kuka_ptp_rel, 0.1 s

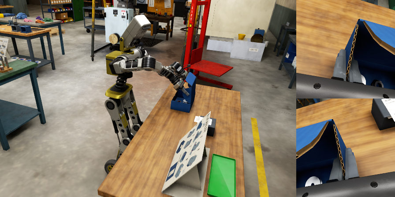R joints 111 17 -124 101 48 -61 107, 572 -58 158, 77 -2 -64, -3 -100 0, 2. L joints 43 27 -40 110 14 -87 45, 570 155 157, 77 2 -64, 3 -100 0, 2. Torso joints 447. Base. Camera 769 -1560 887, -29 84 -47, 94 35 4

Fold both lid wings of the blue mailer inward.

R: PTP_REL {A1 -1.48, A2 -1.07, A3 -1.47, A4 2.58, A5 -7.18, A6 -4.96, A7 6.78}
R: GRIP(0.0)
L: PTP_REL {A1 -3.44, A2 1.13, A3 -1.49, A4 2.78, A5 -6.43, A6 3.09, A7 3.90}
L: GRIP(0.0)
